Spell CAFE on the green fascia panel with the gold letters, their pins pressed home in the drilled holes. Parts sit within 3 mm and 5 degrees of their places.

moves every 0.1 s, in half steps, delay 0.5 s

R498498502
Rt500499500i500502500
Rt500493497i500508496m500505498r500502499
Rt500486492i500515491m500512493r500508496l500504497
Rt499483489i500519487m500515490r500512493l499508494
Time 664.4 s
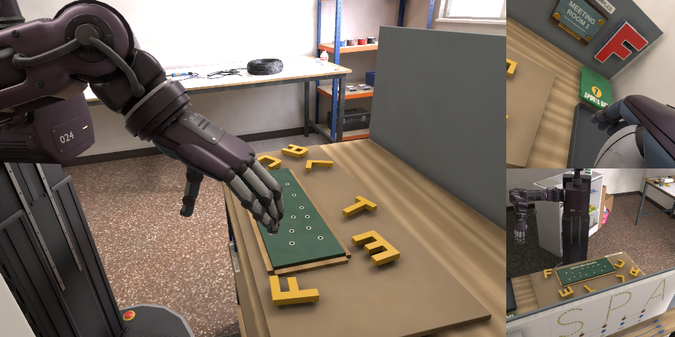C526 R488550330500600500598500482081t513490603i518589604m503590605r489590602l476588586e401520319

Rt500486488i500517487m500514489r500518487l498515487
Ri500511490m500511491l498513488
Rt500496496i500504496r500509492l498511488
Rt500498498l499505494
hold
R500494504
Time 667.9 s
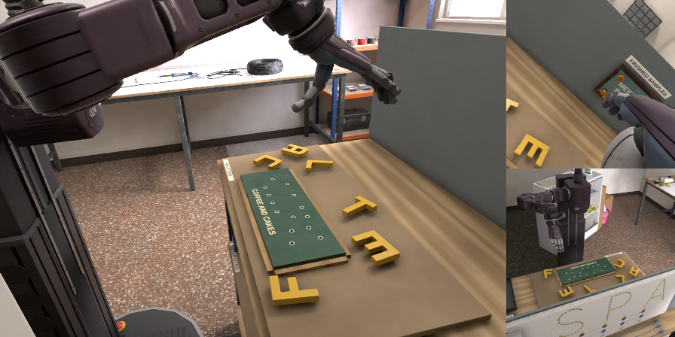C526 R534539388500600500597500525081t512469589i518610590m503611591r489611587l474605570e463509343

B517494574
B515495567
B514496561
B512496553
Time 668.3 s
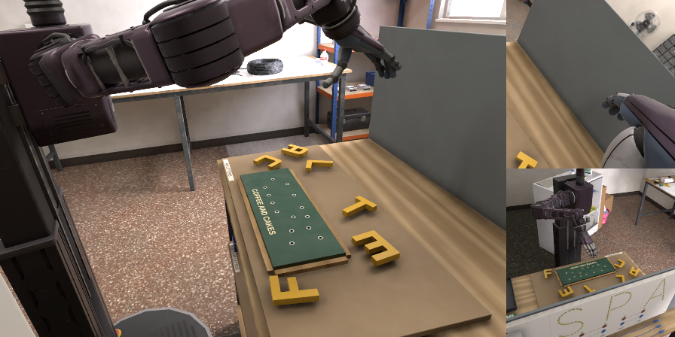C526 R547539422500600500589500545081t512469589i518610590m503611591r489611587l474605570e484509360

B510496546
B508497537
B506498528
B504498518
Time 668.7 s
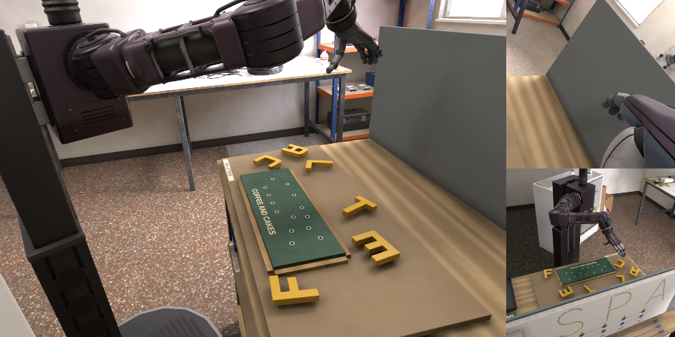C526 R552539462500600500576500565081t512469589i518610590m503611591r489611587l474605570e507509390

B502499509
hold
hold
hold
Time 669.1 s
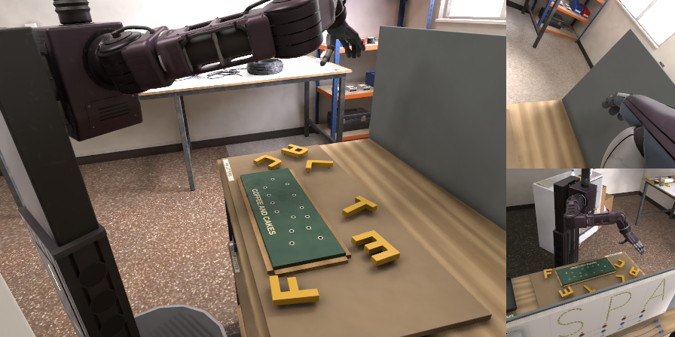C526 R551539482500600500568500574081t512469589i518610590m503611591r489611587l474605570e513509402

hold
R480528504500474500500t500502502i500495504m500497503r500497503l501498503
R460558509498450502500t500509508i500486510m500488509r500488510l502491510
R442580511498434502500t500512509m500488509
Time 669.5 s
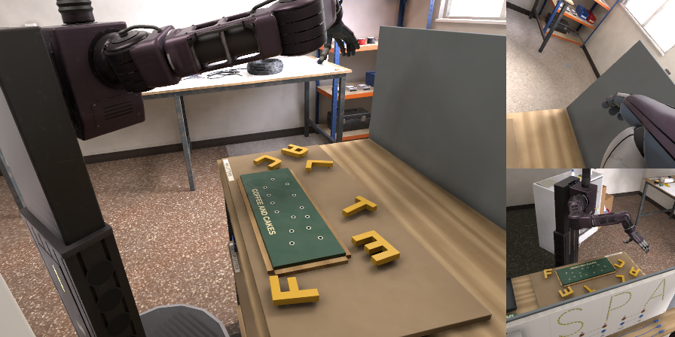C526 R550539488500600500565500576081t512469589i518610590m503611591r489611587l474605570e515509407

R432588513500432502500i500488508m500488508r500488508l502489510
R422596516500430500500t500506504m500495503r500494504l501495504
R416600516500432500500t500503502i500496502m500496503r500495503l500496503
R414602514500432500500t500504502m500497502e504534508
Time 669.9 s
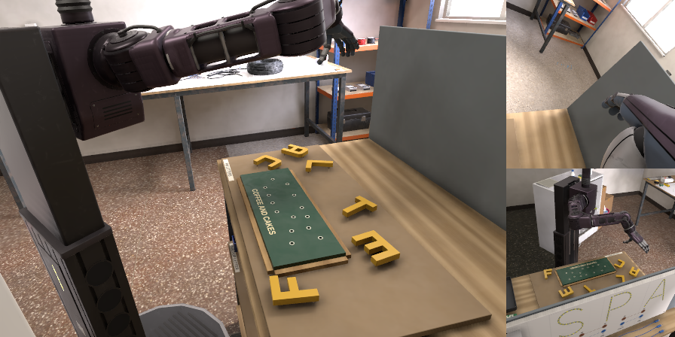C526 R549540488500600500561500579081t512469589i518610591m503610591r489610588l474605570e515510406

R414604512500434500500t500502502i500498501m500499500l500499501
R416602510498434500500t500502500i500495502m500497501
R414602508498436500500t500498499i500501500m500499501
R420598506500438500500t500502500i500501499
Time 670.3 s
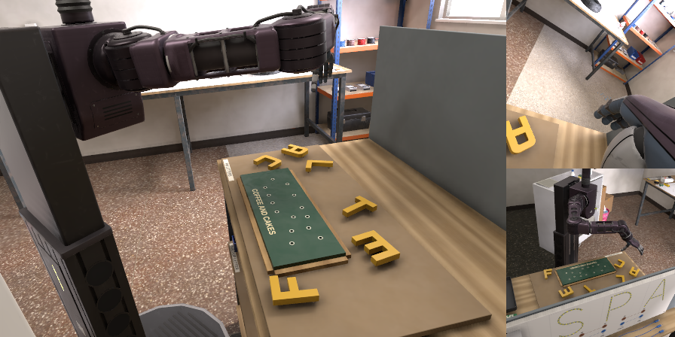C526 R534560491500600498514502599081t512481598i518594601m503597601r489597599l477593582e516519404

R430592503502442500500t500501501
R444580501502448500500
R456566499504458500500i500501500e497532528
R474548499504472502500
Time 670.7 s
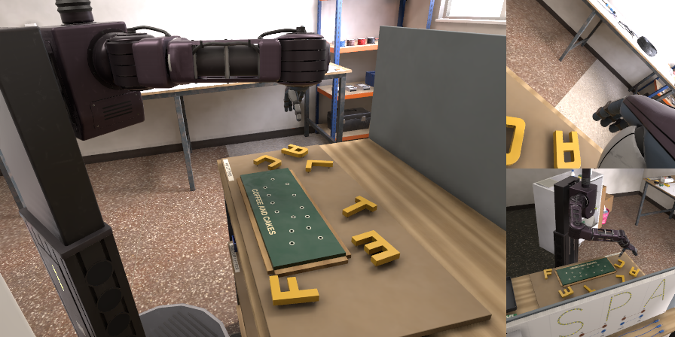C526 R518580493500600497470503595081t512484600i518591603m503594602r489594600l476592583e516527409

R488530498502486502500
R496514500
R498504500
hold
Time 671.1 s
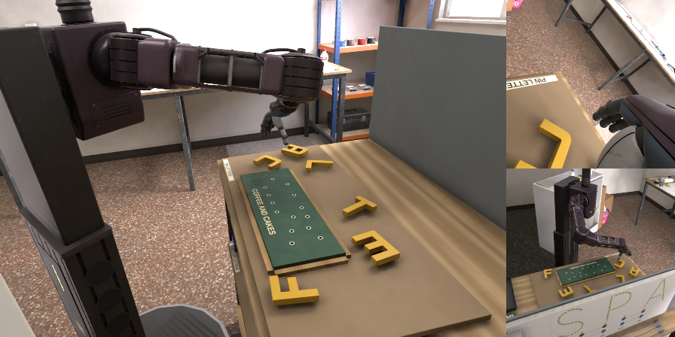C526 R506598493501600499437502577081t512485601i518593602m503594603r489594600l476592583e516535415

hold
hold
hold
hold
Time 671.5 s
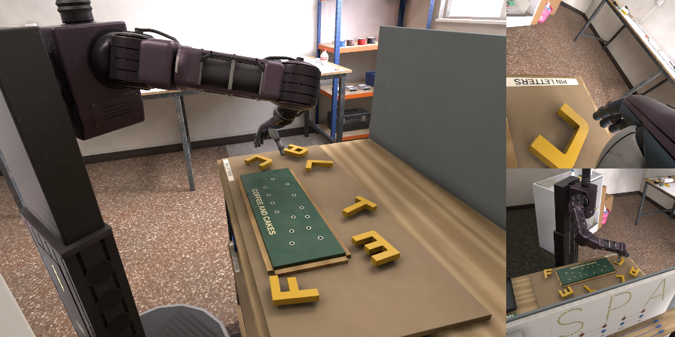C526 R503604493500600500430500571081t512485601i518593602m503594603r489594600l476592583e515537417

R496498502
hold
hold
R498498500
